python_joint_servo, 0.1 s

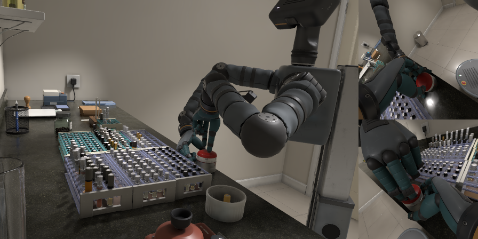R joints 98 8 -136 87 -156 -38 -61, 308 124 19, -74 33 -59, 41 91 1, 53, tips 15 1 124, 15 93 126, 6 44 74, -10 40 66, -22 39 59. L joints 44 71 -38 140 93 -69 -10, 296 125 82, 1 0 -100, -31 95 0, 38, tips 15 -20 125, 23 -73 126, 6 -74 125, -10 -40 66, -21 -39 60. Torso joints 732. Camera 153 969 332, 27 -94 -20, -95 -29 8
right.servo_j([1.709, 0.144, -2.376, 1.513, -2.719, -0.664, -1.060])
right.gripper.move(0.053)
right.move_thumb(0.015, 0.001, 0.124)
right.move_index(0.015, 0.093, 0.126)
right.move_middle(0.006, 0.044, 0.074)
right.move_ring(-0.010, 0.040, 0.066)
right.move_little(-0.022, 0.039, 0.059)
left.servo_j([0.766, 1.235, -0.657, 2.446, 1.618, -1.204, -0.177])
left.gripper.move(0.038)
left.move_thumb(0.015, -0.020, 0.125)
left.move_index(0.023, -0.073, 0.126)
left.move_middle(0.006, -0.074, 0.125)
left.move_ring(-0.010, -0.040, 0.066)
left.move_little(-0.021, -0.039, 0.060)
torso.move(0.732)

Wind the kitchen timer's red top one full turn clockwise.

right.servo_j([1.709, 0.146, -2.376, 1.514, -2.719, -0.663, -1.061])
right.gripper.move(0.047)
right.move_thumb(0.015, 0.006, 0.124)
right.move_index(0.015, 0.089, 0.125)
right.move_little(-0.021, 0.039, 0.060)
left.move_index(0.023, -0.074, 0.126)
left.move_little(-0.022, -0.039, 0.060)
